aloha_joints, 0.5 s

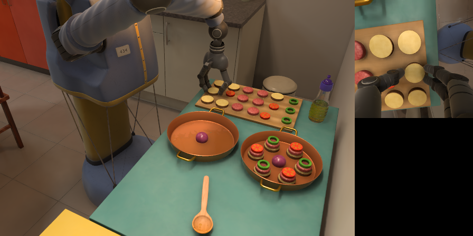R joints 121 9 -104 122 -66 21 23, 525 125 34, 0 0 -100, -100 -1 0, 45, tips 0 -34 176, 15 34 178, -15 34 178. Torso joints 447. Base. Camera 1136 -894 729, -51 63 -59, 78 62 0
[2.112, 0.151, -1.811, 2.124, -1.157, 0.368, 0.406, 0.30, 0.000, -0.034, 0.176, 0.015, 0.034, 0.178, -0.015, 0.034, 0.178, 0.447, 0.000, 0.000, 0.000]

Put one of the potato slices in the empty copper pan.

[2.126, 0.156, -1.798, 2.122, -1.165, 0.388, 0.403, 0.20, 0.000, -0.026, 0.175, 0.015, 0.029, 0.177, -0.015, 0.028, 0.176, 0.447, 0.000, 0.000, 0.000]
